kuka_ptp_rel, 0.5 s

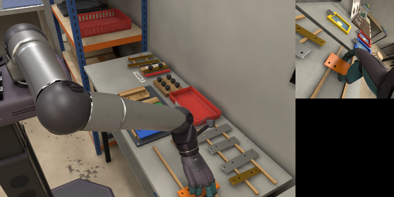R joints 84 89 59 91 51 -68 -66, 413 -426 871, 0 1 -100, 4 -100 0, 57, tips 15 11 124, 23 83 125, 6 83 125, -10 40 66, -22 39 60. Torso joints 838. Base. Camera 76 -731 1552, 36 71 -61, 89 -46 0

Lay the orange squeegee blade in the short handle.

GRIP(42.5)
SET_thumb({thumb_x 0.0, thumb_y 5.2, thumb_z 0.0})
SET_index({index_x 0.0, index_y -8.7, index_z 0.0})
SET_middle({middle_x 0.0, middle_y -9.1, middle_z 0.0})
